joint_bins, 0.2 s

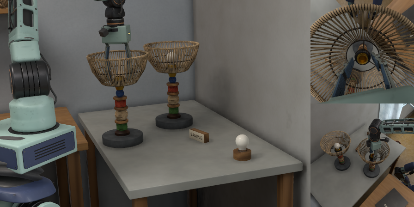R joints -55 30 -67 101 29 69 139, 490 42 1000, 0 -1 -100, -38 93 -1, 65. Torso joints 296. Base. Camera -962 -1171 1350, 79 57 -24, 58 -81 -4

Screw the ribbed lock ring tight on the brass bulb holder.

136 122 142 127 119 125 64 120 129 128 128 128
